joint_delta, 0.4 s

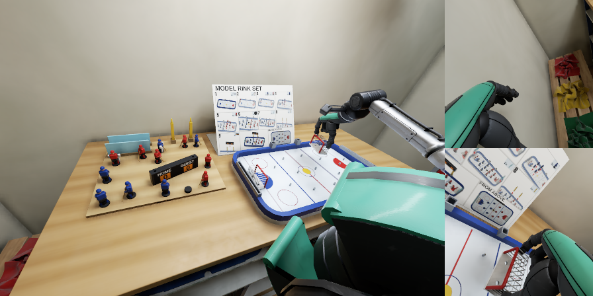R joints 108 125 -86 89 72 -65 3, 218 -775 135, -11 -13 -98, 75 -66 0, 46, tips 15 5 124, 15 87 126, 6 45 62, -10 43 56, -22 42 51. L joints -35 61 86 127 89 -97 7, 314 463 234, 0 0 -100, -100 0 0, 96, tips 15 12 123, 21 -106 124, 4 -106 125, -13 -107 122, -28 -104 102. Torso joints 232. Base. Head -46 29. Camera 125 -65 442, 54 -63 -56, -71 -70 10

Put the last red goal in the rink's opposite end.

R542462512241635508147485t501518499i502481499m500499501r500500500l500500500 L502502504499503496501500 T497 B500500500 E501500
